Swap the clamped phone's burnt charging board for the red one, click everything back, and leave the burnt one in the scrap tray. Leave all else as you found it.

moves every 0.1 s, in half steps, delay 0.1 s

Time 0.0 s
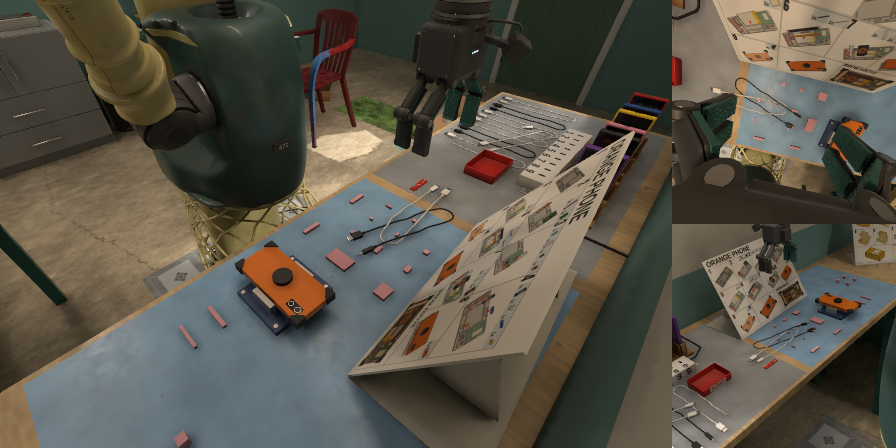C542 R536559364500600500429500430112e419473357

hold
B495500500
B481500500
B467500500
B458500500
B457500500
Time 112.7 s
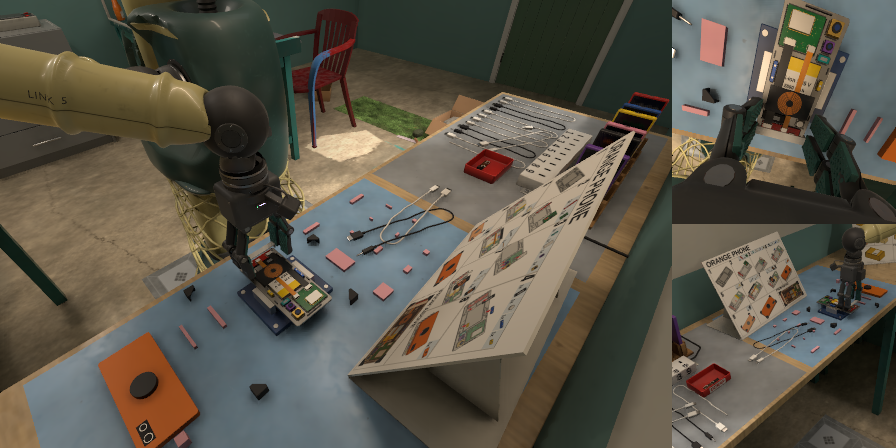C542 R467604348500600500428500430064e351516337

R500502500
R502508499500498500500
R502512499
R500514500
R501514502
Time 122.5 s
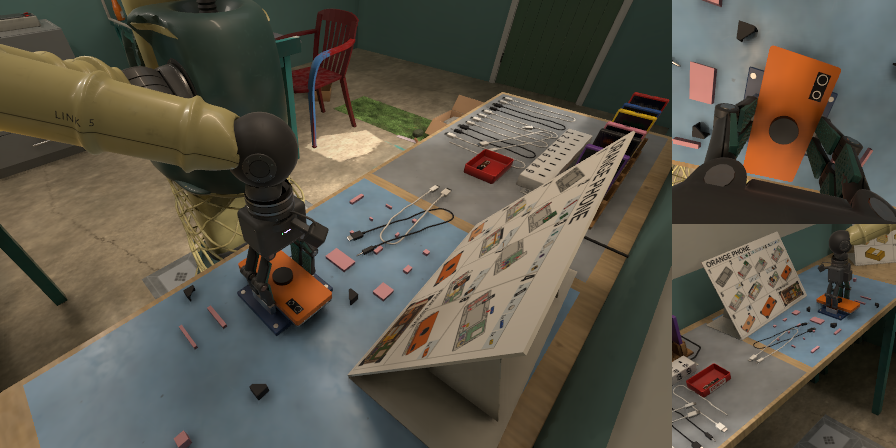C542 R476608338500600500428500430074e362515335

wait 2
R500508500
R500514500
R500520500
R500524500
R500524500502500499500
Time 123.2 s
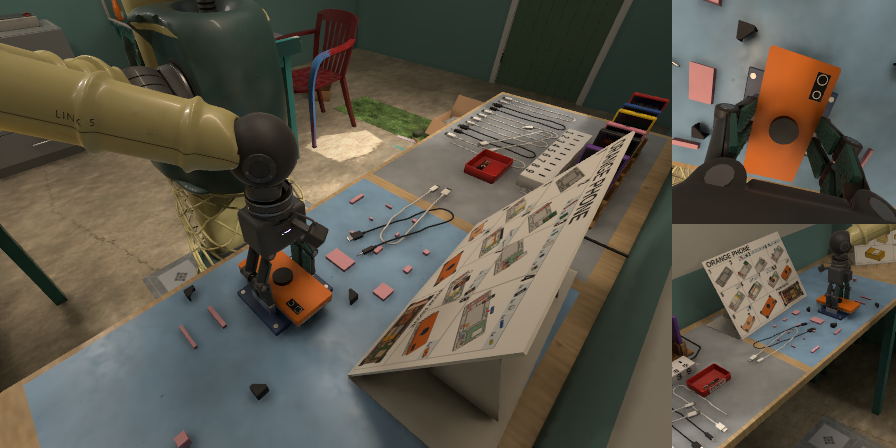C542 R476609338500600499429500430074e362515335

hold
R501516502
R501508502e499508496
R501502502e497508497
R501496502e497504499
hold
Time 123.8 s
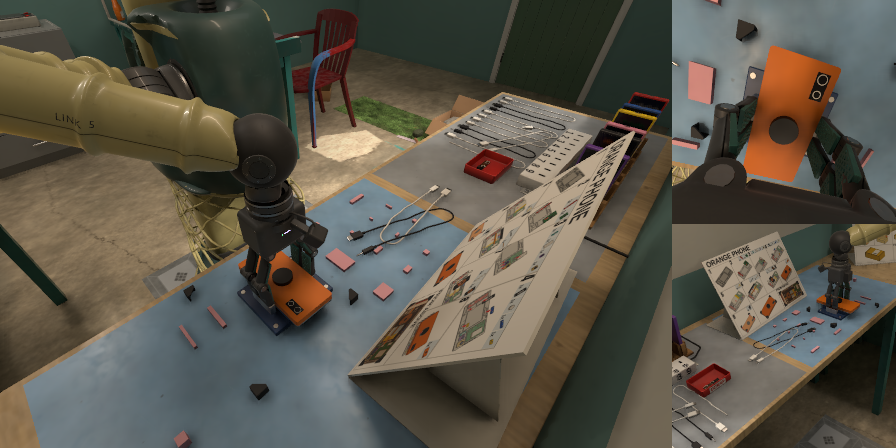C542 R476609338500600500429500430074e362516335

hold
R503496501500500500513
hold
hold
hold
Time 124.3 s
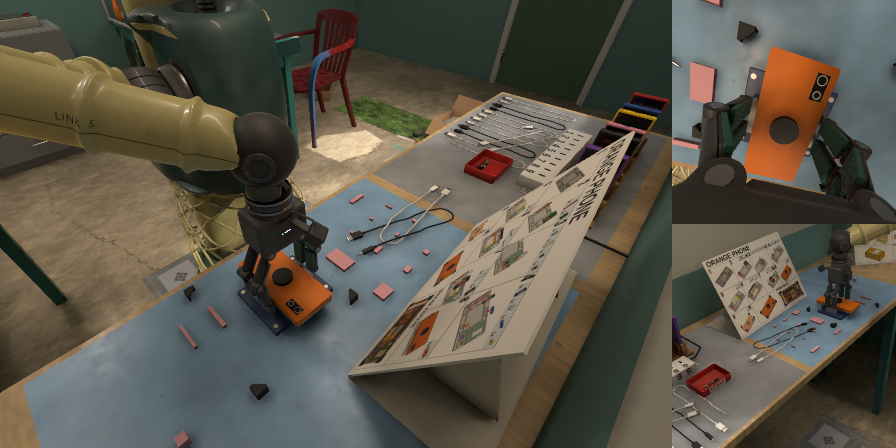C542 R476608338500600500429500430087e362516335

hold
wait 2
R500492500
R500484500
R503466501
R508448499503500501460
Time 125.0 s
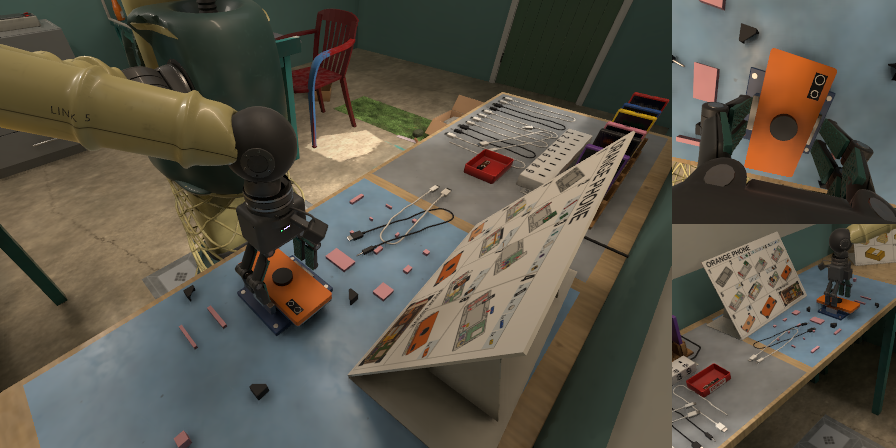C542 R476606338500600500429500430087e361515335

R524430496506500504460e520478508
R544424491507500508460e547472507
R571446486511500513460e590474502
R591476483516500516480e621484496
R596516479516500516500e632504490
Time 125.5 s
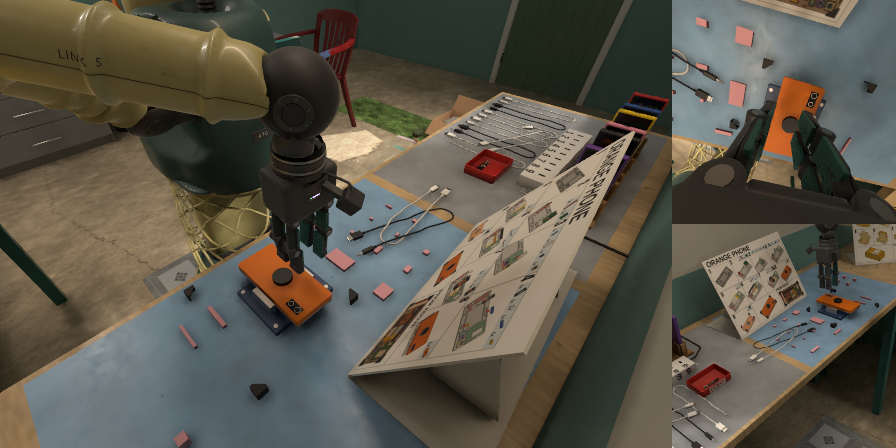C542 R488589336493599507429500430024e371509337

R586550480513500514500e624522486
R567572485510500511500e602536483
R550580491509500507500e577540484
R528570495e547532488
R509552497e520522491
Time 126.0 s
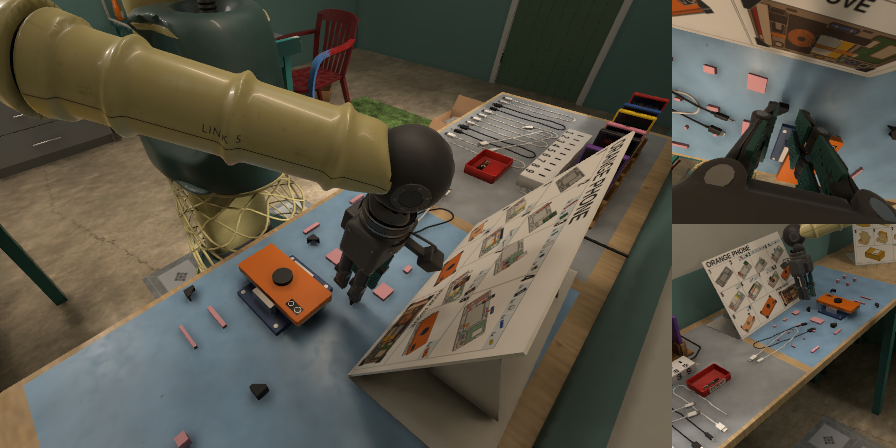C542 R507604331482597519429500430024e402515334

R503526501
hold
R500500500500500500500
hold
R500502500
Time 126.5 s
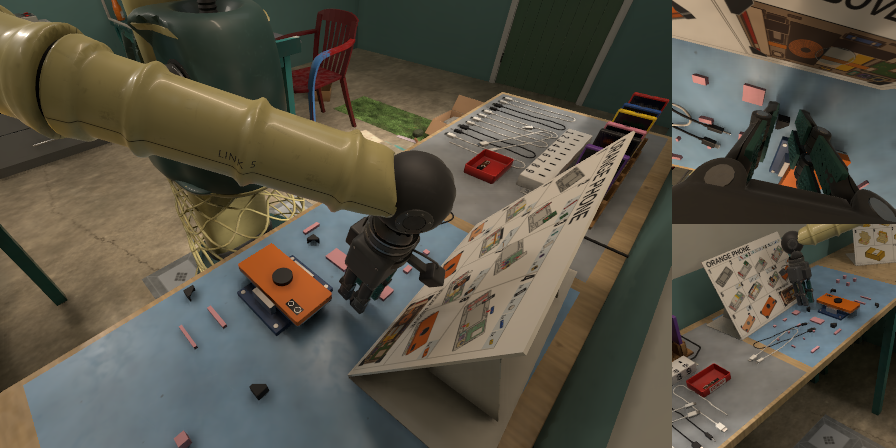C542 R508609331482597519429500430024e404517333

R501508502
R499512503
R498514501
R500512500
R500510500
